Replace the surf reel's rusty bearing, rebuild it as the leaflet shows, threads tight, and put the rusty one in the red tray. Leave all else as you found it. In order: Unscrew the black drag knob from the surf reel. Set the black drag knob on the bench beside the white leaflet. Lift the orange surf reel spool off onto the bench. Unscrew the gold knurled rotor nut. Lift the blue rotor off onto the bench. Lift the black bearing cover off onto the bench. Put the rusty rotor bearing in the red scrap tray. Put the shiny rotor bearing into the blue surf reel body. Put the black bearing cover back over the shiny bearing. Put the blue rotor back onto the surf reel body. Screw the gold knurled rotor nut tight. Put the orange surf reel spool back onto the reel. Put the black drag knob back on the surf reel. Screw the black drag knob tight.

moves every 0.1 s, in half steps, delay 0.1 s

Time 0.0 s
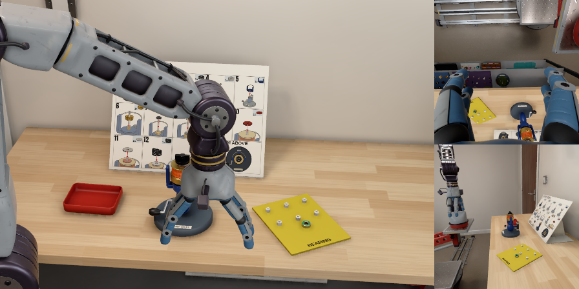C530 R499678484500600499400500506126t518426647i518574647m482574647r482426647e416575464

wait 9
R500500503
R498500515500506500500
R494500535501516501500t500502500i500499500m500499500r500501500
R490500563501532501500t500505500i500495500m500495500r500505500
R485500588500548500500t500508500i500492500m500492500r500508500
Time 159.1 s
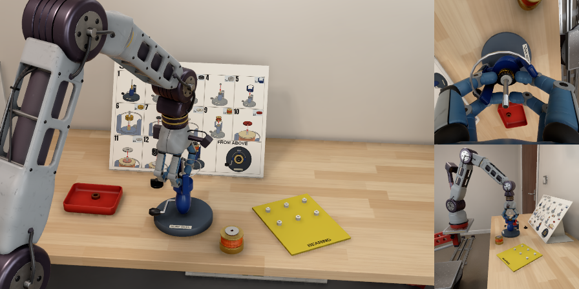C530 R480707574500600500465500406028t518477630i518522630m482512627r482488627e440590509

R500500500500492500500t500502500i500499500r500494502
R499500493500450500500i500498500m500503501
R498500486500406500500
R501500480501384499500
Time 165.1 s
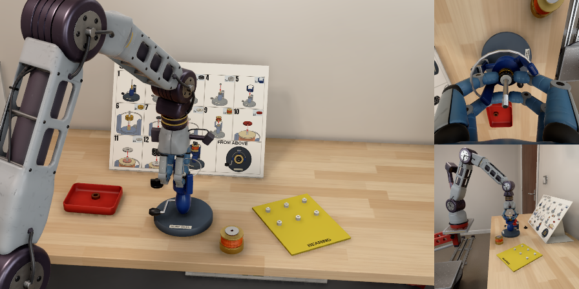C530 R480707574500600500471500404020t518482631i518517631m482510628r482490628e440590509

Ri500501500m500500499r500500499
Rt500499500m500501500r500499500
Rt500499500i500501500m500502500r500498500
R500500500t500497499i500503499m500504500r500496500
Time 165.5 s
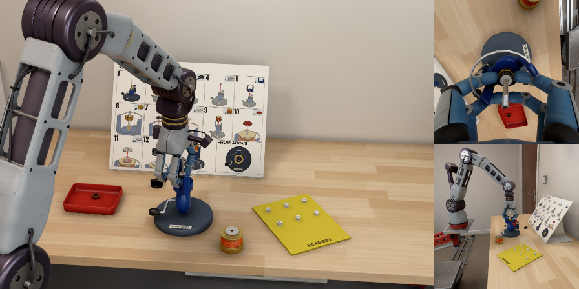C530 R480707574500600500465500406023t518480631i518519631m482509628r482490628e440590509

Rt500493500i500507499m500510501r500490501
Rt500496500i500505500m500510502r500490502
Rt501500500i500502500m500509502r500492502
R500500500500498500500t500502500i500499501m500505502
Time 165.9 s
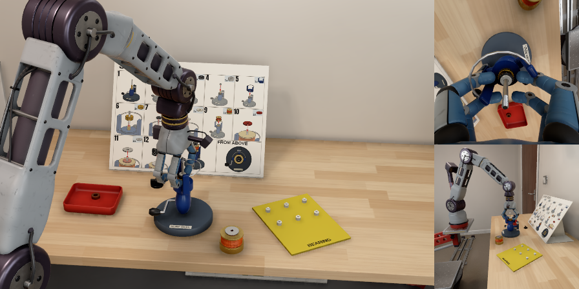C530 R480707574500600500465500406033t518475631i518524630m482519629r482481629e440590509

R499500493500460500500t500502500i500498500r500498501
R498500486500412500500i500499500
R501498483500386500500r500499501
R504500483500380500500
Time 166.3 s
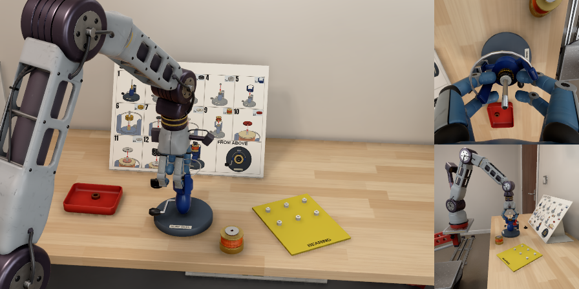C530 R480707572500600500506500400030t518477631i518523631m482522630r482478630e439589507

R508500482501380499500
R514500485501380499500
R516500488500378500500
R516500494500378500500
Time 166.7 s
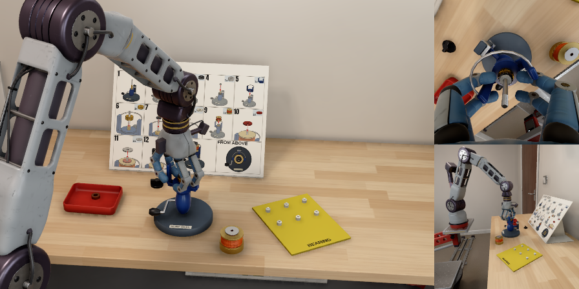C530 R482707569500600500581500442030t518477631i518523631m482522631r482478631e440588506

R517500495500380500500
R518500500501380499500
R518500505501378499500
R517500509500378500500
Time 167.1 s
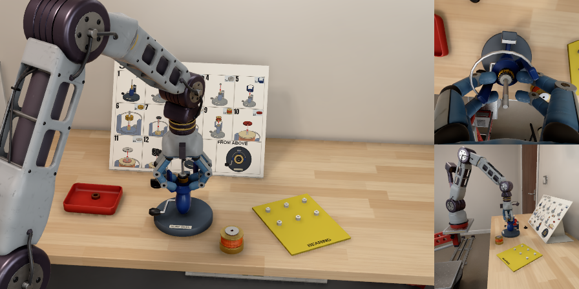C530 R485707568500600500599500516030t518477631i518523631m482522631r482478631e441589506

R515502511500380500500
R512500513500380500500
R508500517500378500500
R503500519500378500500
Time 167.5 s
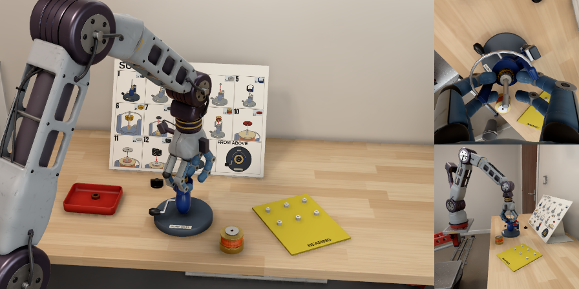C530 R488707570500600500539500592030t518477631i518523631m482522631r482478631e444591508

R500500518501380499500
R496500517501380499500
R492500518500378500500
R488500516500378500500
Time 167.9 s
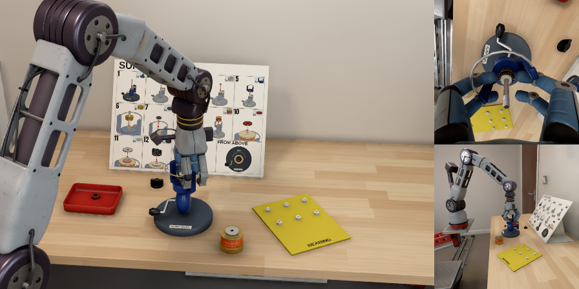C530 R488707574500600500453500588030t518477631i518523631m482522631r482478631e444592511

R485500511500380500500
R484500506500380500500
R481500503500380500500
R482500500501378501500t500501500i500499500m500499500r500501500
